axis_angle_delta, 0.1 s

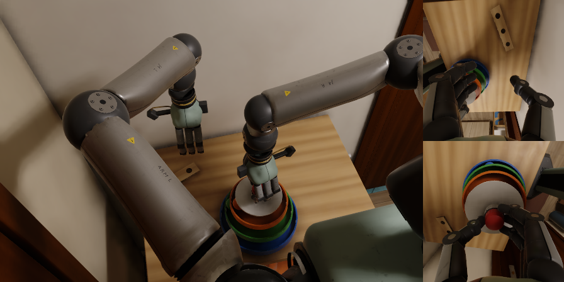R 454 115 184, 0 1 -100, -97 -25 0, 30, tips 0 -23 145, 23 17 145, 0 25 147, -23 17 145. L 604 257 265, -1 0 -100, 99 -15 -1, 62, tips 0 40 145, 23 -39 147, 0 -39 147, -23 -38 147. Base. Camera -56 273 1101, 60 -6 -80, -21 -97 -8

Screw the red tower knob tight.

right position: 0.0 -0.3 0.0; rotation: 0.00 0.00 -1.00 28.9; gripper: 1.5; thumb: 0.0 1.0 -0.3; index: 0.0 0.0 0.0; middle: 0.0 -1.0 -0.2; ring: 0.0 -0.1 0.0
left position: 0.0 -0.1 -0.1; rotation: 0.99 0.13 0.05 0.1; thumb: 0.0 0.1 0.0; index: 0.0 0.1 0.0; middle: 0.0 0.0 0.0; ring: 0.0 0.0 0.0
base: 0.0 0.0 0.0
